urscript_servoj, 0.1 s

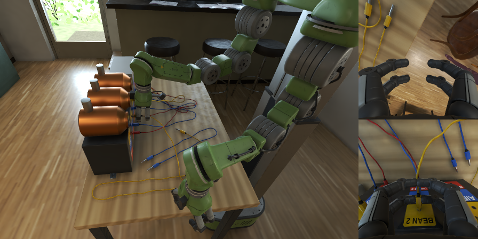R joints -21 12 56 43 126 138 59, 565 -14 127, 6 0 -100, 1 100 0, 0, tips 19 -7 130, 18 4 130, -18 11 129, -18 -11 129. L joints 31 -20 75 58 119 149 28, 419 401 99, 0 0 -100, -49 87 0, 34, tips 18 25 131, 18 -25 131, -18 -25 130, -18 25 131. Torso joints 705. Base. Camera 519 620 672, -14 -74 -66, -99 13 6
servoj([-0.3724, 0.2147, 0.9860, 0.7462, 2.1962, 2.4155, 1.0273]) # right
rq_move(255) # right
set_thumb([0.019, -0.007, 0.130]) # right
set_index([0.018, 0.004, 0.130]) # right
set_middle([-0.018, 0.011, 0.129]) # right
set_ring([-0.018, -0.011, 0.129]) # right
servoj([0.5390, -0.3542, 1.3060, 1.0203, 2.0817, 2.5949, 0.4810]) # left
rq_move(187) # left
set_thumb([0.018, 0.025, 0.131]) # left
set_index([0.018, -0.025, 0.131]) # left
set_middle([-0.018, -0.025, 0.130]) # left
set_ring([-0.018, 0.025, 0.131]) # left
set_torso([0.705])
set_base([0.000, 0.000, 0.0000])

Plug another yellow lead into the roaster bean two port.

servoj([-0.3709, 0.2330, 0.9514, 0.7635, 2.2191, 2.3712, 1.0553]) # right
rq_move(254) # right
set_thumb([0.019, 0.013, 0.114]) # right
set_index([0.018, -0.026, 0.102]) # right
set_middle([-0.018, -0.019, 0.106]) # right
set_ring([-0.018, 0.019, 0.105]) # right
servoj([0.5368, -0.3465, 1.3009, 1.0156, 2.0822, 2.5933, 0.4841]) # left
rq_move(188) # left
set_thumb([0.018, 0.024, 0.131]) # left
set_index([0.018, -0.026, 0.131]) # left
set_ring([-0.018, 0.024, 0.131]) # left
set_base([0.000, 0.000, -0.0001])
